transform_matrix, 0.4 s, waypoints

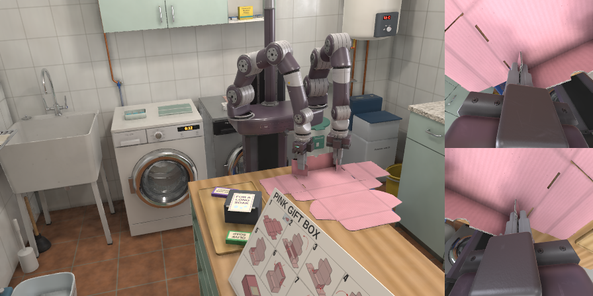R 353 -6 51, 1 0 -100, 65 -76 0, 6. L 353 161 47, 0 1 -100, -66 -75 0, 7. Base. Camera 1630 -613 746, -90 19 -39, 23 97 -6
right matrix: 0.759 0.651 0.010 0.353 0.651 -0.759 0.004 -0.006 0.011 0.003 -1.000 0.051; gripper: 0.006
left matrix: 0.748 -0.664 -0.005 0.353 -0.664 -0.748 0.006 0.161 -0.008 -0.001 -1.000 0.047; gripper: 0.007
base: 0.000 0.000 0.000

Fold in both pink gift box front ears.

right matrix: 0.699 0.715 0.003 0.346 0.715 -0.699 0.004 0.000 0.005 0.000 -1.000 0.048; gripper: 0.000
left matrix: 0.687 -0.727 -0.006 0.348 -0.727 -0.687 0.006 0.156 -0.008 0.000 -1.000 0.048; gripper: 0.000
